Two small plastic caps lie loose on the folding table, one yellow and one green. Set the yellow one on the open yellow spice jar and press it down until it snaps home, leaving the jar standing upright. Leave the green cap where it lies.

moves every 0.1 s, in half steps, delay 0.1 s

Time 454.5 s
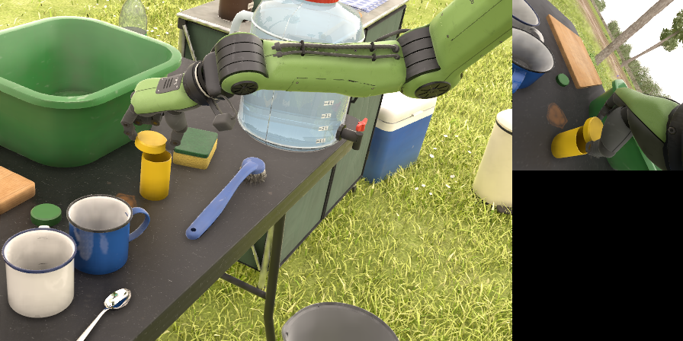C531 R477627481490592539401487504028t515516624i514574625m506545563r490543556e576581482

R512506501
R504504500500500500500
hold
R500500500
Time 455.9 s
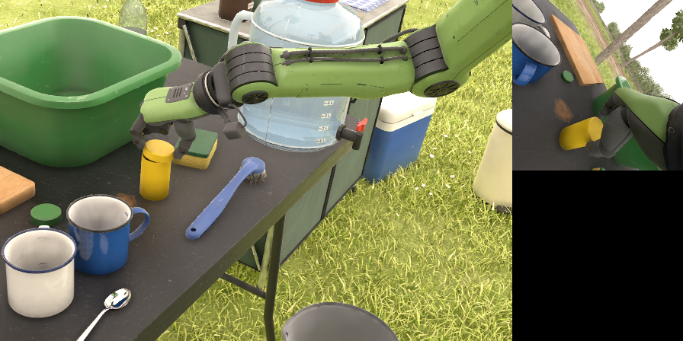C531 R480630482489592537401487504028t515516624i514574625m506545563r490543556e580580484

R496502500
R498502500t501527494i504474493
R496502500500502498500
R496502498500504498500
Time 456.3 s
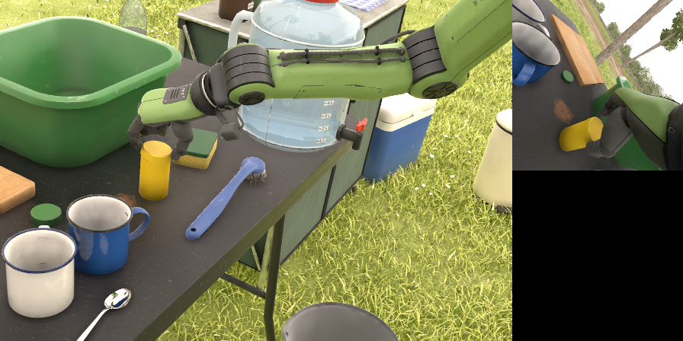C531 R479631482489592537401487504028t515516624i514574625m506545563r490543556e579581483

R494502499500508494500
R494504500499512490500
R494504500499514488500
R494502500499514488500
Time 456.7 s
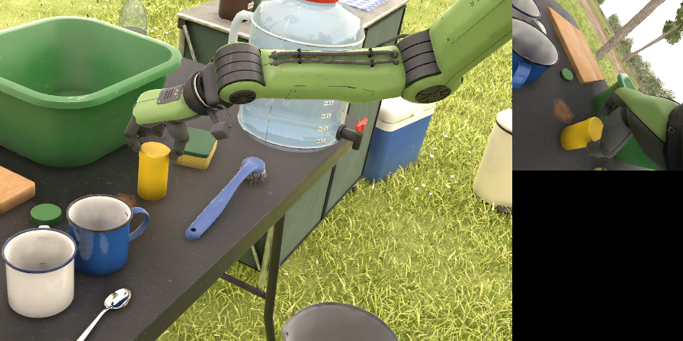C531 R478632482496593537401492510028t513516624i515575625m506545563r490543556e576582480

R496500500499510490500
R498500500500508494500
hold
hold
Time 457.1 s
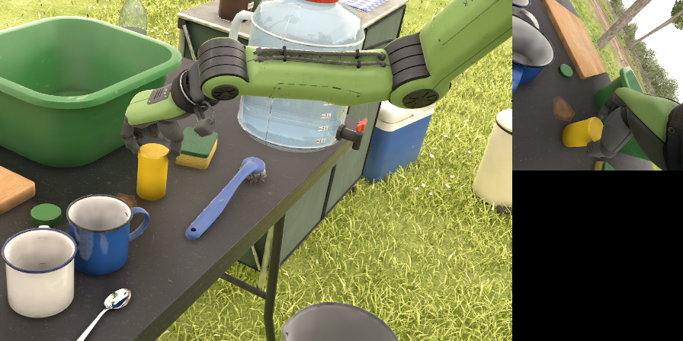C531 R477632482505593536402499518028t513516624i515575625m506545563r490543556e571583476

R502504500t504531492i504470491
R502508500500498500500t504535490i504466489
R502510500t504536489i504465488
R504514502500498498500t505536489
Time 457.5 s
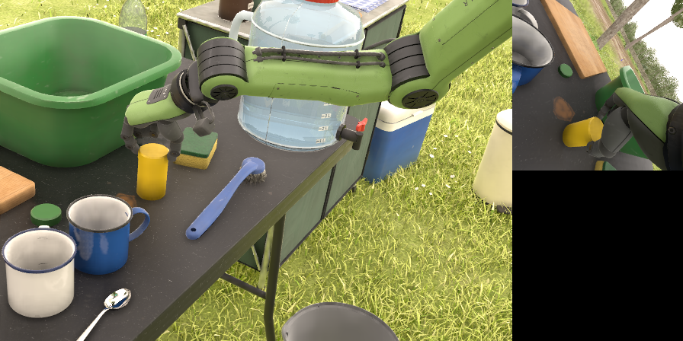C531 R477632482505593536402499518028t513517624i515574625m506545563r490543556e571583476

R504516502
R504520502500498498500
R504522502
R504524504500498498500
